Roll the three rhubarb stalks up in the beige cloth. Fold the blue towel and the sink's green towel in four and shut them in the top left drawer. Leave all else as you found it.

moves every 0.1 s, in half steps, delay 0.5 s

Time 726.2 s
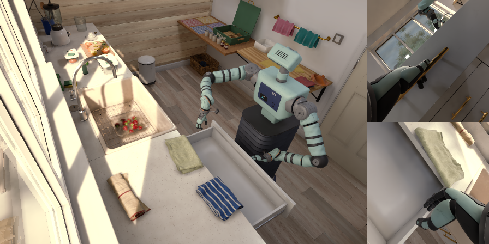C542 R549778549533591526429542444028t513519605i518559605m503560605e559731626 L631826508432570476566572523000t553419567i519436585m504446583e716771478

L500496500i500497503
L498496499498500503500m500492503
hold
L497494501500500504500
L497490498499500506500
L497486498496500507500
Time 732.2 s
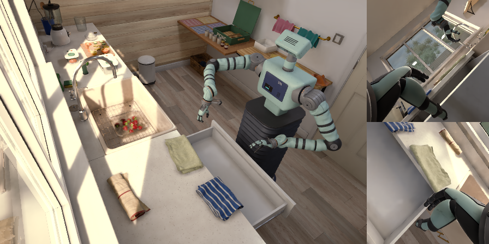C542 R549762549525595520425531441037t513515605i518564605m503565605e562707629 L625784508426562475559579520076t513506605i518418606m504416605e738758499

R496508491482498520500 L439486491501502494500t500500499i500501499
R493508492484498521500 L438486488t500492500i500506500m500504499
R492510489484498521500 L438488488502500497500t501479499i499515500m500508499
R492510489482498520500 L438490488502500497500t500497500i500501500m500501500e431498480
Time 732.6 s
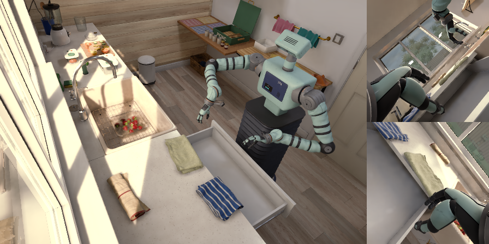C542 R548764547507600506422509438046t513510605i518569605m503569605e563711634 L612776507428566477563575521062t513497606i518423607m504421606e725762493

R492512489481498522500 L439492487t499505500m500497501
R492514486483498523500t500497500i500503500m500503500 L439494487499502497500m500495500
R489516483480498523500t500495500i500505500m500505500 L435498485
R486520481479500525500 L432502483500500500500t500503500
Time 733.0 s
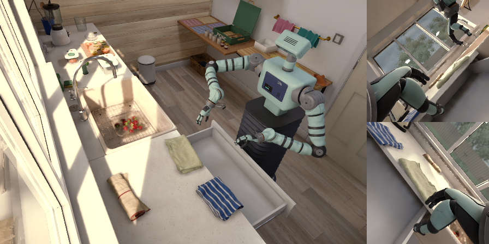C542 R545766544492599493423489437049t513509605i518570605m503571605e564717637 L598774504431569478566573521057t513495605i518426605m504425605e710764489

R482524479478500527500 L430510482i500499500e434494500
R480528478476498528500 L429514479e433490502
R481528476476498526500 L430516477e436492508
R481528476479498525500 L434518479e439492512
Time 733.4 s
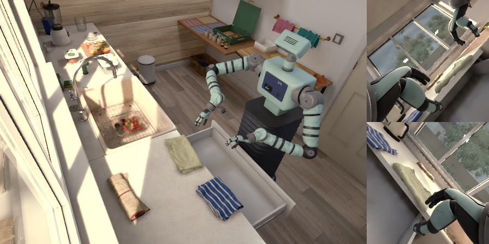C542 R543769541476595480427469439052t513507605i518572605m503572605e566726638 L583773501432570479567571520057t512495605i518426605m504425605e696763487

R484524480482500524500 L443516482e446492511
R488518484485500519500 L457512487e456492510
R493508492490498510500 L476506494
R501500498
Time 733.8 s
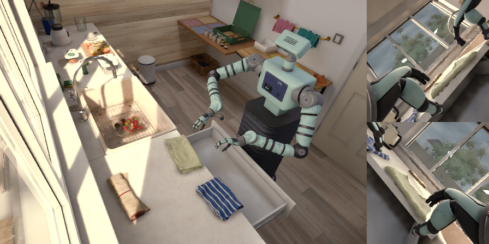C542 R538775535459584464436445446059t512504605i518575605m503575605e572738636 L567776496432570479567571521060t512497605i518425605m504424605e682762488

hold
hold
hold
hold
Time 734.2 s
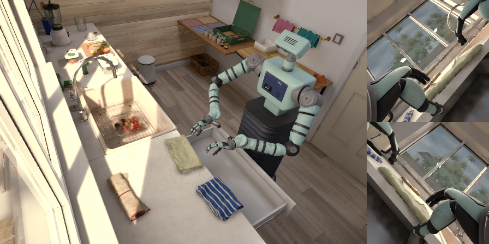C542 R534781530447572454446430453059t512504605i518575605m503575605e576745633 L555780493432570479567571521060t512497605i518425605m504424605e672760490

R500496500 L501496498
R498496499
hold
hold
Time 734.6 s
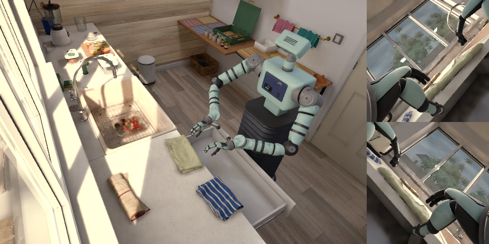C542 R534781530447571453447429453059t512504605i518575605m503575605e576745633 L555780493432570479567571521060t512497605i518425605m504424605e672760490

hold
R490500497 L490500492
R477502492 L480502482
R470502488e494488474 L473502478
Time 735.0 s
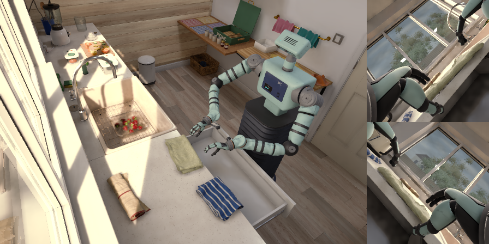C542 R533781530447571453447429453059t512504605i518575605m503575605e576745633 L555780492432570479567571521060t512497605i518425605m504424605e672760489

R466504488 L468504475
R464504487 L469504474
R467504489 L471504477
R475504491 L476504482
R481506494 L483506486
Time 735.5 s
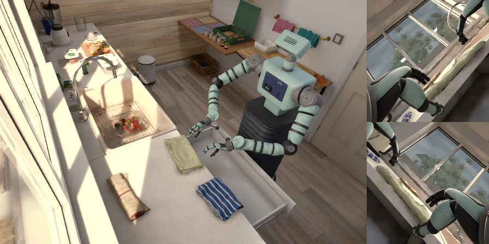C542 R530781528447571453447429454059t512504605i518575605m503575605e576744629 L551781489432570479567571521060t512497605i518425605m504424605e669759490

R489508496 L490508492
R495510497 L493510496
R497512498 L497512498
R497514498 L498514499
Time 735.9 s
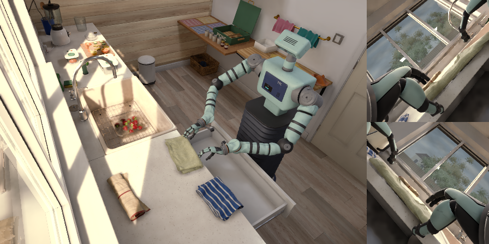C542 R522783525447571453447429453059t512504605i518575605m503575605e576743624 L544783484432570479567571520060t512497605i518425605m504424605e662757492

R498516499 L498516499
R500516500 L498516499
R500514500 L500512500
R500510500 L500508500
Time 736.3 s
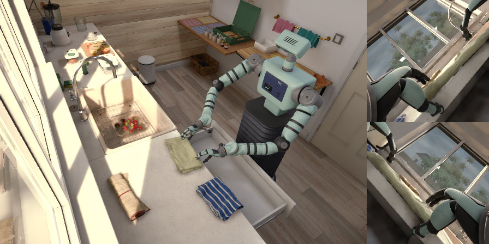C542 R519786524447571453447429453059t512504605i518575605m503575605e577743620 L541786482432570479567571521060t512497605i518425605m504424605e659757495

R500504500 L502504501
hold
hold
hold
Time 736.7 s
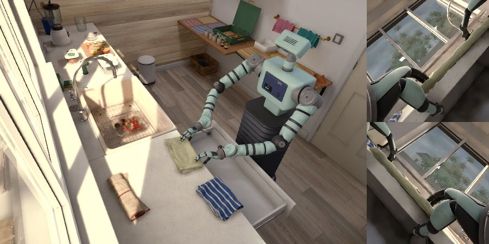C542 R518790524447571453447429454059t512504605i518575605m503575605e579745617 L540790481432570479567571521060t512497605i518425605m504424605e657758499

hold
hold
L503492502
hold
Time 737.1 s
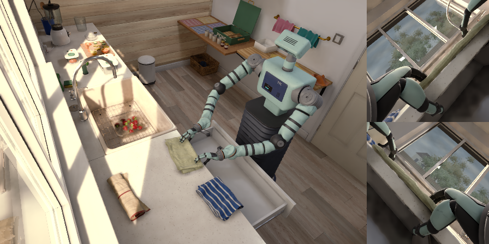C542 R518792523447571453447429454059t512504605i518575605m503575605e579745616 L540792481432570479567571521060t512497605i518425605m504424605e657758500

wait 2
R507496504 L507496504e502498492
R510496506 L510496506
R511496509 L514494508
R511496509e496496507 L514494508
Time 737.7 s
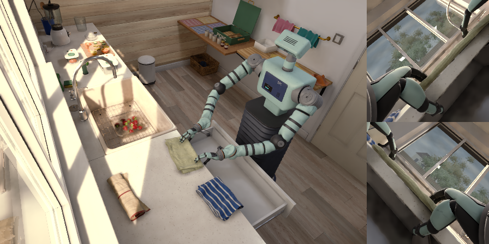C542 R518792523447571453447429454059t512504605i518575605m503575605e579745616 L540791481432570479567571521060t512497605i518425605m504424605e657758500

R512496507 L514496508
R509496505 L510496506
R505496503 L507496504
R503496502
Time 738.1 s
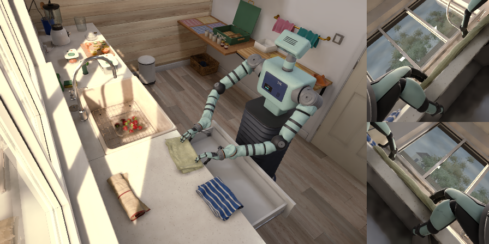C542 R519792524447571453447429454059t512504605i518575605m503575605e579746618 L542791482432570479567571521060t512497605i518425605m504424605e659759498

hold
hold
R498490499 L498492499
R497484498 L495486497
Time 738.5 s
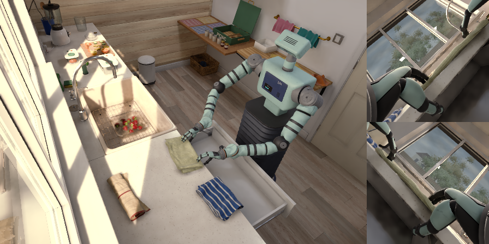C542 R521792525447571453447429454059t512504605i518575605m503576605e579746620 L544791483432570479567571521060t512497605i518424605m504424605e661760498

R495484497 L493486496
R493486496 L493488496
R493492496 L493492496
R493498496 L491498495
R495500497 L493500496
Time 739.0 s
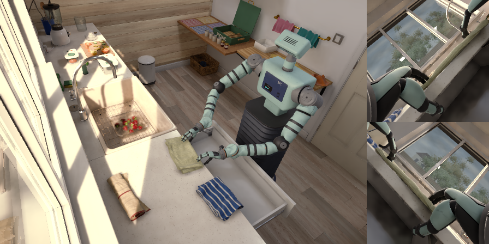C542 R520791525447571453447429454059t512504605i518575605m503576605e578745620 L543791483432570479567571521060t512497605i518424605m504424605e660759497

R497500498 L497500498
R498504499 L500504500
R502508501 L502508501
R503508502 L502508501
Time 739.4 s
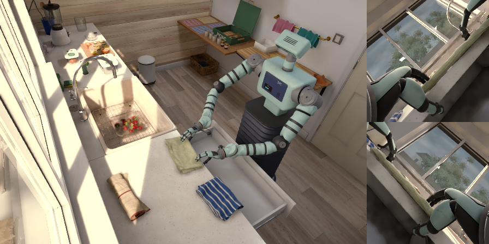C542 R518789524447571453447429454059t512504605i518575605m503576605e578744618 L541789482432570479567571521060t512497605i518425605m504424605e658758498

R504506500 L503504502
R505502503 L507502504
R507500504 L509498505
R510498506 L510498506
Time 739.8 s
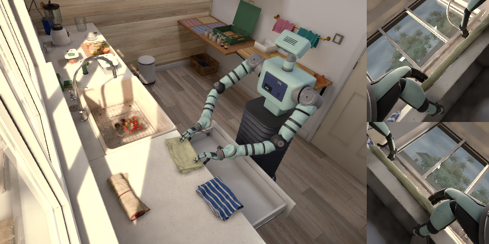C542 R517791523447571453447429454059t512504605i518575605m503576605e579745616 L540791481432570479567571521060t512497605i518424605m504424605e656757500

R514498508m501498500 L514498508i500502500m500502501
R514498508i500498500 L514496508
R510498506 L513496505i500503500m500503501
R507498504i500497500 L509498505i500503500
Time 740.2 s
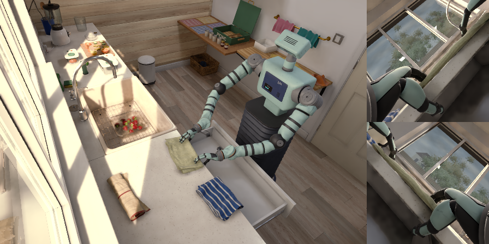C542 R518792524447570453447429454060t512504605i518577605m503577605e580745616 L540793481432570479567571521062t512497605i518423605m504423605e657758500

R503498502m500497500 Lm500503500
L502498501
Lm500503500
Ri499497500m500497500 Li500503501
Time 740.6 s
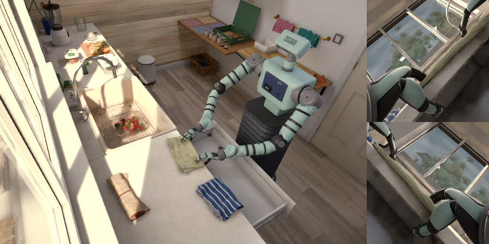C542 R520792525447571453447429454061t512504605i518577605m504577605e580746619 L543792483432570479567571521062t512497605i518423605m504423606e660760500

R503498502 L505498503m500504500
R507498504 L510498506i500503500m500504499
R509498505 L514498508i500503500
R509498505i500497501 L514500508
R509500505 L514500508
R508500507 L514500508
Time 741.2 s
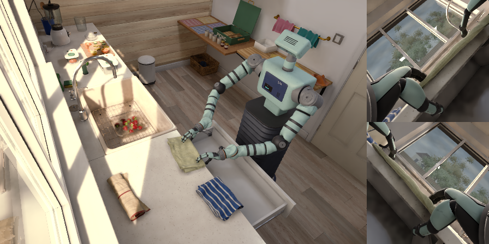C542 R520792525447570453447429454060t512504605i518576605m504576605e580747619 L543792483432570479567571521061t512497605i518424605m504424606e660760500

R506498506m499497500 L513498505
R505498503 L510498503
R503500502 L505500503
Rm500498500 Lm500502500
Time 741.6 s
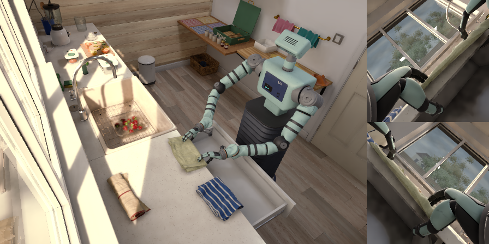C542 R522792526447570453447429454059t512504605i517576605m504576605e580747621 L546792484432570479567571520060t512497605i518424605m503425605e663762499

hold
Ri501497500
R502498501 L502498501500500500500m500502501
R501494498497500505500m501498500 L497490501498500508500
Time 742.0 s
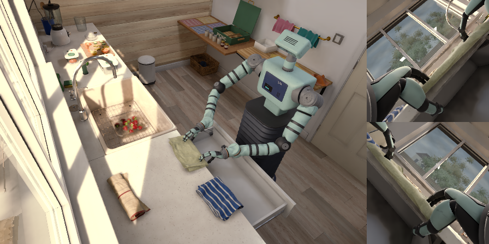C542 R523792526447570453447429454059t512504605i517576606m503575605e580747622 L548792485432570479567571520060t512497605i518425605m503425605e665762499

R501488498491500511500 L493486501497500514500
R501482498488502514500 L494484499496498516500i500499500m500499500
R500482496489500512500t500501500 L493482501494500515500t500499500i500499500m500499500e488498509
R497484494493500508500t500502500i499499500m500499500 L489482499497500510500t500498500i500502500m500502499e483492502
R490486492t501508500i499495500m500497500 L487486495500500504500t501491500i500507500m500505499e481488496
R486488492t500502500i499500500m500499500 L486486492t500497500i500502500m500501500
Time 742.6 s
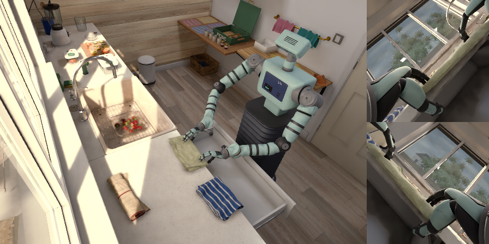C542 R523792526445568452449427455058t512504605i518574606m503574605e580748622 L547791485429567478564574520058t512497605i518426606m504426606e665764501

R485488494t500504500i500497500m500497500 L487486490t500491500i500505500m500503500
R493486496t500500499 L496488495t499500500i500501500
R502488501i500500499m500499500 L502488501t500498500i500502500m500502500
R504490505t500508499i500495499m500497499 L505488503t501487498i500509499m500506499
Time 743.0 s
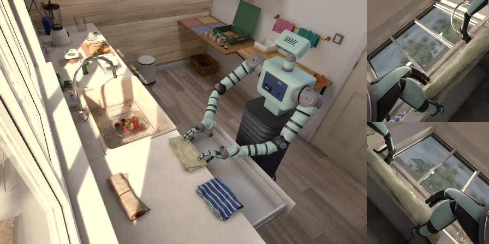C542 R521788525440561448454420460056t513504605i518573606m504573605e581749619 L544789485424560477557580518057t513496605i518427606m504427605e662763502

R504490505t500504500i500496500m500495500 L505488503t500497500i500505500m500504500
R504490505t500505500i500495500 L505490503t500496500i500505500m500505500
R504492505t500504500i500495500m500493500e495492502 L506490501t499497500i500504500m500504500
R505492503i500495500 L508492502t500496500m500504500
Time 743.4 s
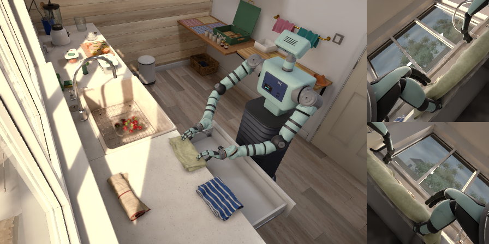C542 R519787523440561448454420460049t513508605i518569606m504571605e581748618 L542787483423560477557580518046t513490605i518431606m504430605e660761502

R505490503t499504500i500495500m500495500 L507492504t500496500i500504500m500504500
Rt499503500i500496500m500496500 Li500502500m500504500
Rt500503500 Lt500493499i500505499m500502500
Rt500501500i500499500m499500500 Lt500499500i500501500
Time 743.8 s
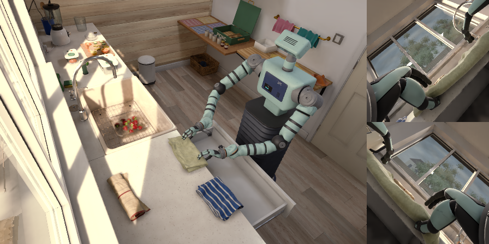C542 R519785524440561448454421460040t513513604i517565605m504566605e580747620 L542785483423560476557580518036t513485605i518437605m504435605e661762502

Rt501507499i500496499m500498499 Li500499500m500501500
Rt500502500i500499500m500499500
Rt500501500m500500501 L504494500t500501500i500499500m500499500
R503494502t500505499i500497500m500498500 Lt500494499i500504499m500501500
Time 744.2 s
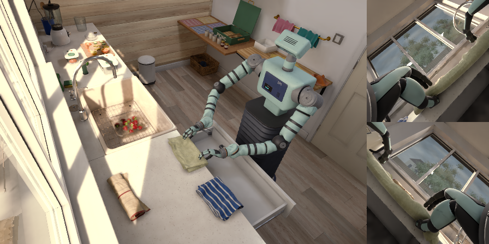C542 R520784524440561448454420460030t513517604i517560605m504560605e579747620 L543785483423560477557580518027t513481605i518441605m504440605e662763503

Rt500503500i500497500m500496500 L503492502t500498500i500502500
R503494504 L503492502t500497500i500503500m500504500
R503492504t500502501i500497500m500495500 L503492502t500498501i500503501m500504501
L503492502t500497500m500504500
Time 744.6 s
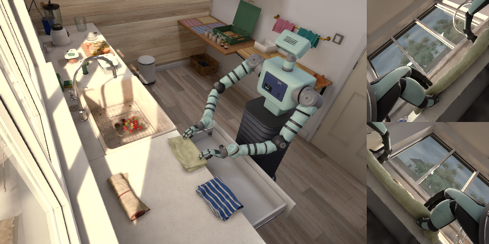C542 R520784524440561448454420460024t513521604i517557605m504559605e579747620 L543784483423560476557580518025t513479604i518441605m504441605e662763503

R503494502t500501500i501500500m499500500 Lt500499500i500501500m499500500
Rt500508498i500496499m500498499 Lt500493498i500505499m500503499
Rt500502500i500501500m500499500 L503496502t500499500i500501500m500502500
Rt500507498i500496499m500497499 Lt500497499i500503499m500501500
